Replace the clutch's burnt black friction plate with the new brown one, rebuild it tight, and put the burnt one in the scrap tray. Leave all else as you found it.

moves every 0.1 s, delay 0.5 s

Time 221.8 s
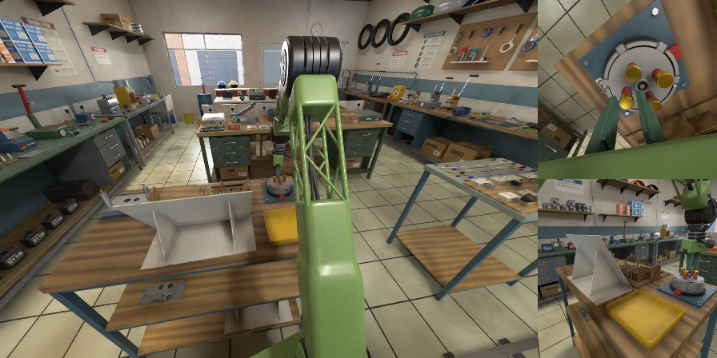C531 R515631468500600500470500405028e525498376 E478532

R501500501500540500500
R501500500500530502500
R501500500500514502500
R501500500500504501500
R499500500
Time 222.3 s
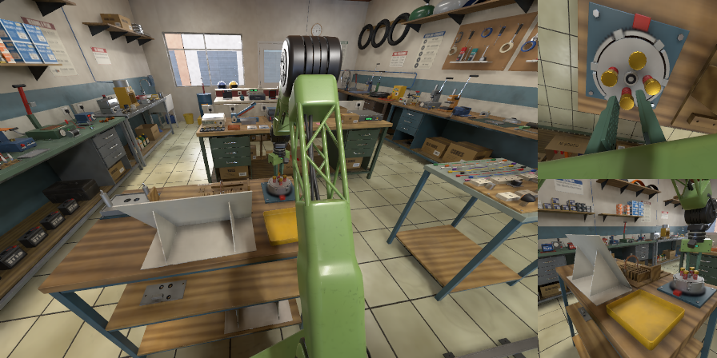C532 R515631468500600500412500453028e525498376 E478532

hold
hold
R500500500500500500472
hold
hold
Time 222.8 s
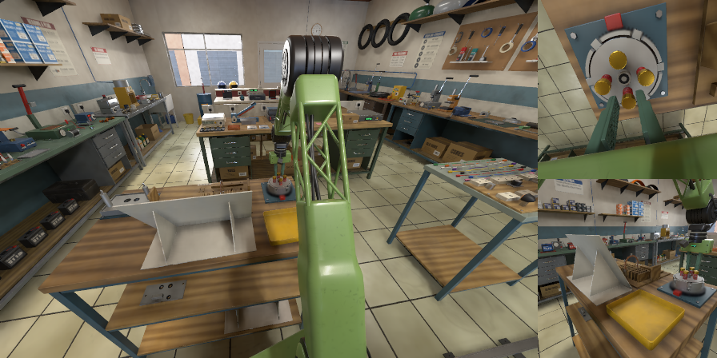C531 R515631468498600500402498479028e526498376 E478532

hold
R500500500500498499500
R499500500500486498500
R499499500500470498500
R500499500500461499500
R500499500500459500500
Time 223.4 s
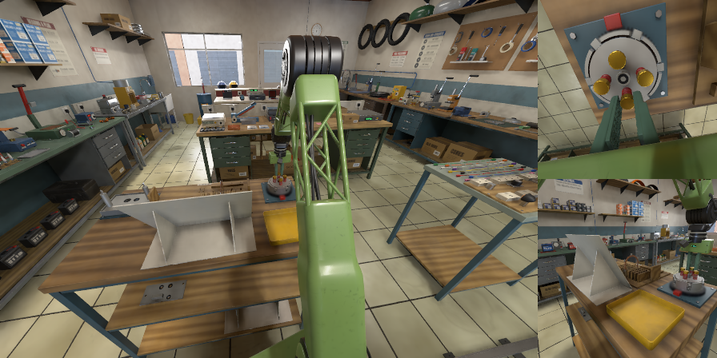C531 R515631468498600500402498479020e526498376 E478532

R500500500500459500500
R500500500500459500500
R500500500500459500500
R500500500500459500500
R500500500500458500500
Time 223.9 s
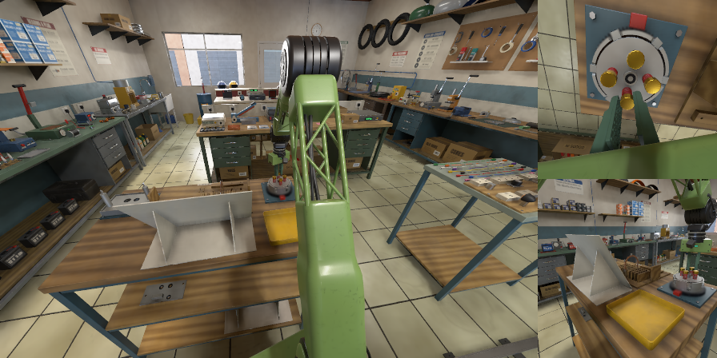C532 R515631468500600500426500432020e525498376 E478532

R500500500500458500500
R500500500500459500500
R500500500500459500500
R500500500500459500500
R500500500500459500500
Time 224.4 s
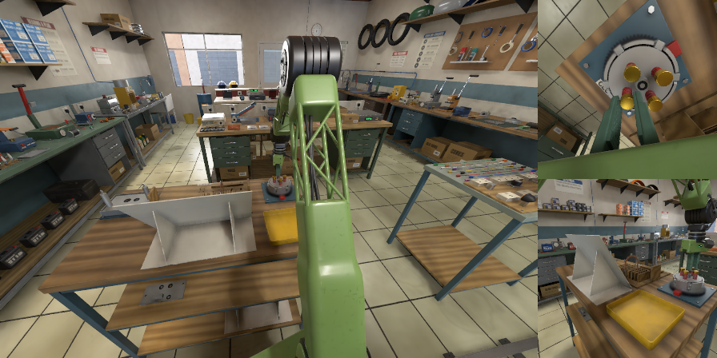C531 R515631468500600500495500400020e525498376 E478532

R500500499500459500500
R500500499500459500500
R500500499500459500500
R500500500500459500500
R500500500500459500500
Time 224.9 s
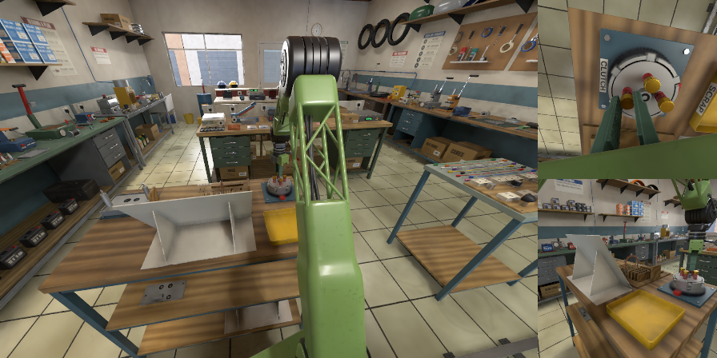C531 R515631468500600500567500425020e525498376 E478532

R500500499500459500500
R500500499500459500500
R500500499499458500500
R500500500499458500500
R500500500500459500500
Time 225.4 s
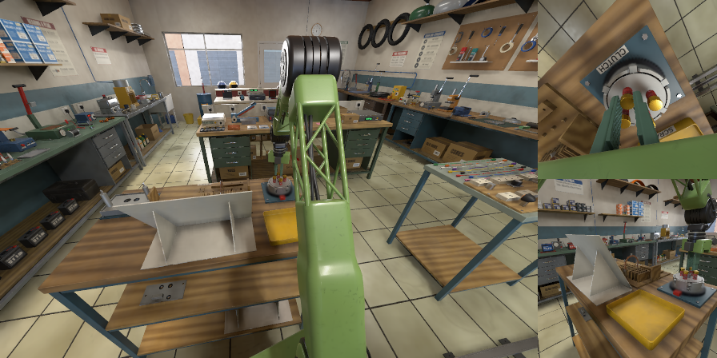C531 R515631468500600500600500493020e525498376 E478532

R500500499500459500500
R500500499500459500500
R500500500499459500500
R501500500499459500500
R501499500500459500500
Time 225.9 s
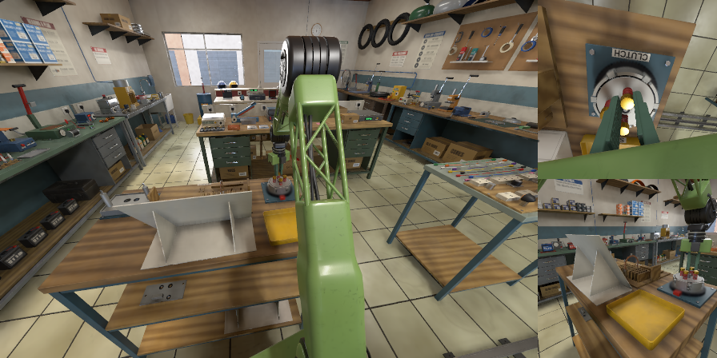C531 R515631468500600500576500565020e525498376 E478532

R500499499500459500500
R500500500500459500500
R500500500500459500500
R500499500500458500500
R500499500500458500500
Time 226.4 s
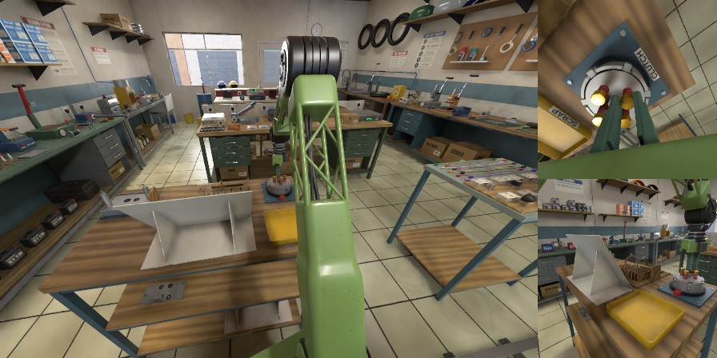C532 R515630468500600500508500600020e525498376 E478532

R500499500500459500500
R500499500500459500500
R500499500500459500500
R500499500500467500500
R500499500500483500500
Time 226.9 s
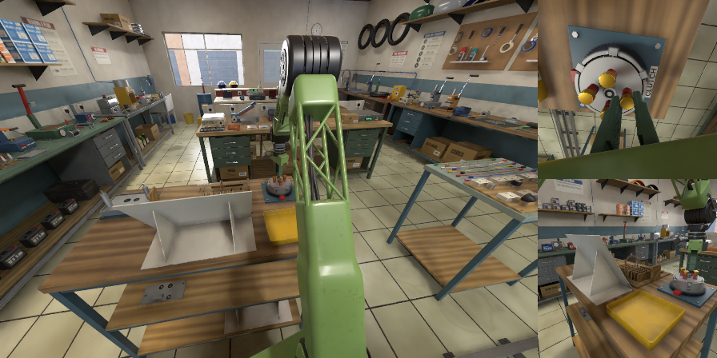C532 R515630468500600500436500576019e525498376 E478532

hold
hold
hold
hold
hold
